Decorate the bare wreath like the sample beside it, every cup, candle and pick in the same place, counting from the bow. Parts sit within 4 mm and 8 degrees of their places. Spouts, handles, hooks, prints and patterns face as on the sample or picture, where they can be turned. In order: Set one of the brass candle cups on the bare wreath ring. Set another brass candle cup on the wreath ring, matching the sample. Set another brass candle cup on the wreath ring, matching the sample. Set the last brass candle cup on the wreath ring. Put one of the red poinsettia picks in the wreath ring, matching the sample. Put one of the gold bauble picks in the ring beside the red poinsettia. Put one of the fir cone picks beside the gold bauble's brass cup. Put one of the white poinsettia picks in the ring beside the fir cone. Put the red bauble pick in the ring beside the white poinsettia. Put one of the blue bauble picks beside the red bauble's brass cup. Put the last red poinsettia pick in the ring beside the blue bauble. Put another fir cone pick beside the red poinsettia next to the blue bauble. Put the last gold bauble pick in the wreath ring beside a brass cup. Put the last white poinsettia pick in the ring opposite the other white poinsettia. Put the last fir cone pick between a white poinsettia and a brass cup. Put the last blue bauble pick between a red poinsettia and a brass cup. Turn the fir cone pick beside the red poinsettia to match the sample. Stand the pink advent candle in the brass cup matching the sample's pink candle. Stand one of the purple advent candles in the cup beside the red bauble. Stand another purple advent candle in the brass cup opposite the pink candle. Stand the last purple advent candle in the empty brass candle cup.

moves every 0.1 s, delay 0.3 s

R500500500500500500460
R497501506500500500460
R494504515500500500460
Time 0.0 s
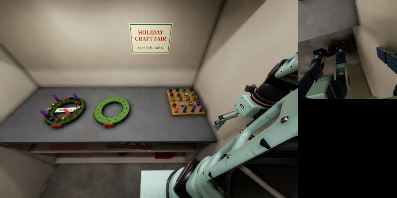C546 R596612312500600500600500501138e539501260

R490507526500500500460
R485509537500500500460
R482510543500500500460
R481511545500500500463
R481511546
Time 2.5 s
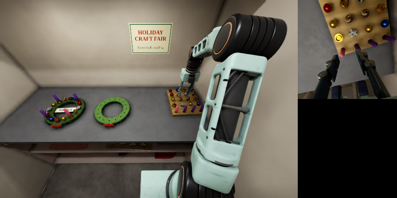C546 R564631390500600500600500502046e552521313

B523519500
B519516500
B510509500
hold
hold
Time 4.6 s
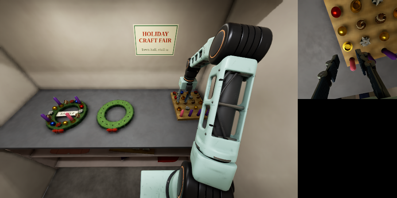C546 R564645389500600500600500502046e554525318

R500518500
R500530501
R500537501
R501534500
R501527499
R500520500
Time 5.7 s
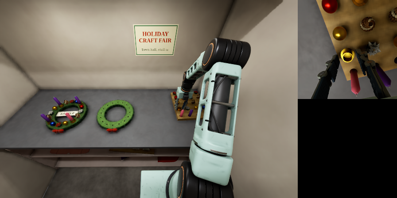C546 R564667389500600500600500502046e556536327

hold
hold
hold
hold
hold
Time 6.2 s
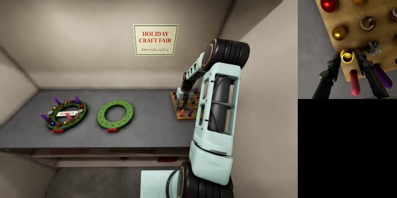C546 R564667389500600500600500502029e556536327

hold
hold
R500490501
R500479500
R500467500
R499460499
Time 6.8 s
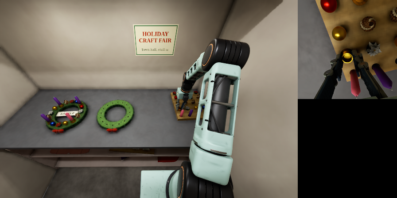C546 R564667389500600500600500502025e555535327

R496452499
R490451497
R476463493
R462478489
R452492487
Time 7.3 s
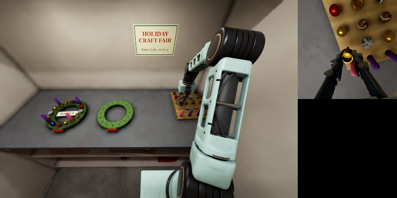C546 R563646389500600500600500502025e552524317

R449501486
R448504485
R448504484
R448504485
R448504485
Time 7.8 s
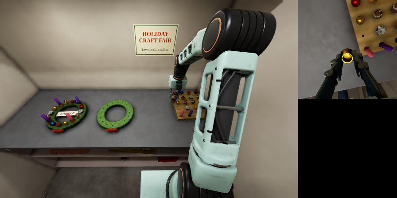C546 R540638382500600500600500502025e541517310

R448504485
R448504485
R448504485
R448504485
R447503485
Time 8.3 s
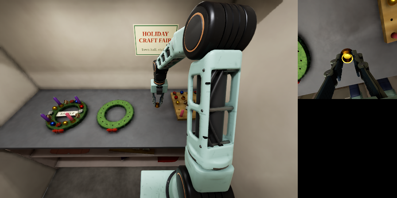C546 R512641374500600500600500502025e529516308

R448503485
R447504485
R449504485
R450504485
R452504486
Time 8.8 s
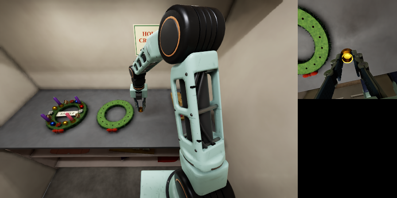C546 R483643366500600500600500502025e517518308

R463503489e485507502
R475502492
R487500496
hold
hold
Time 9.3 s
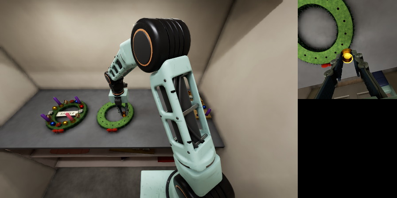C546 R460645359500600500600500502025e507522308

R501500501
hold
hold
R501509506
R501519512
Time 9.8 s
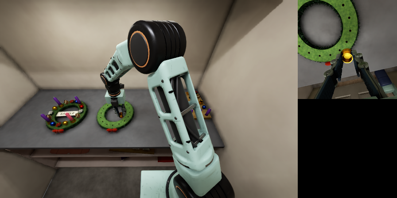C546 R457645358500600500600500502025e506522308

R501530512
R501535507
R500529503
R500520500
R500514499
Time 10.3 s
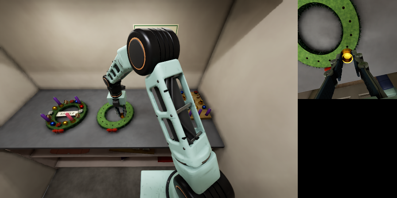C546 R458655362500600499600500502025e503529315

R500512500
R500507500
hold
hold
R500508500
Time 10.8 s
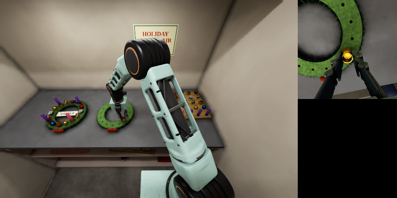C546 R457664363500600500600500502025e501533317

R500513500
R500516501
R500515501
R500511500
hold
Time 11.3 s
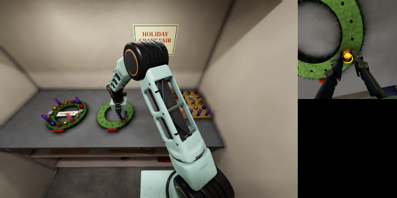C546 R457666363500600500600500502025e500534318

R500506500
R500504500
hold
hold
R500502501500500500520
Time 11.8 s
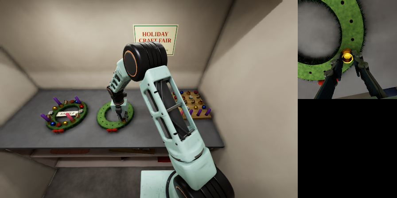C546 R457667363500600500600500502025e499534318

R500500501
hold
hold
hold
hold
hold
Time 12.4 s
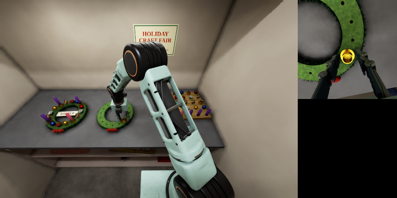C546 R458667363500600500600500502046e500534318

hold
R500490499
R501479500
R504469501
R509464505
R523468512
R537478518
R546490521
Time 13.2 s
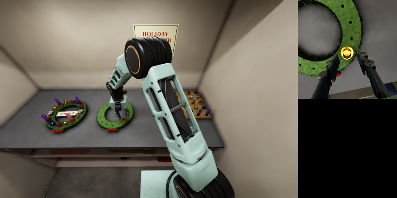C546 R459657363500600500600500502046e504528314

R548497523
R548501523
R549502524
R549502524
R548502523
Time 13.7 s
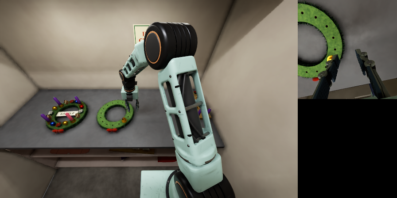C546 R480649373499600500600501502046e517524316

R549502523
R549501523
R548501523
R549502523
R548502523
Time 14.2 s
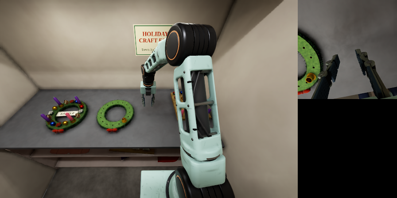C546 R507650386499600500600501502046e530526321

R549502523e525513511
R548501523e525514510
R549501523e524515510
R549502523
R548502523
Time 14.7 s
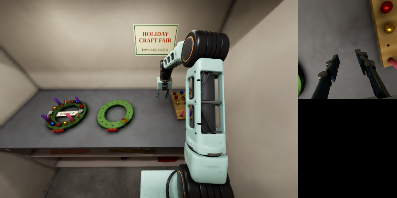C546 R534650399500600500600501502046e543533327

R548502523
R548501523
R548502522
R544502520
R534501516
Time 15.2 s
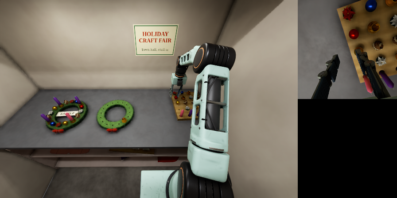C546 R560651411499600500600501502046e555545334

R524501512
R512501506
hold
R500499500
hold
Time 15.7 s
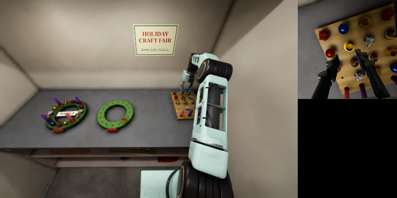C546 R579652420499600500600501502046e562558338

R500502501
R500511502
R500521503
R500528502500501500500
R500529501
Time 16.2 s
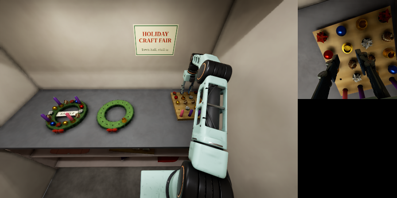C546 R580653420500600500600500502046e562559339

R500525500
R500518500
R500509500
hold
hold
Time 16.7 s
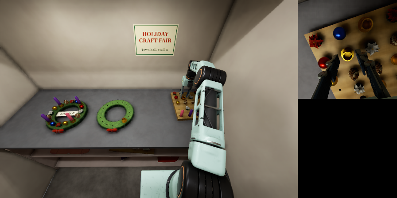C546 R580666421500600500600500501046e562566341

R500500500500500500472
hold
hold
hold
hold
hold
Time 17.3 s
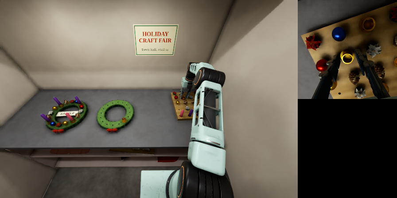C546 R579668421500600500600500501032e562567341

hold
hold
R500490500
R500478500
R498466500
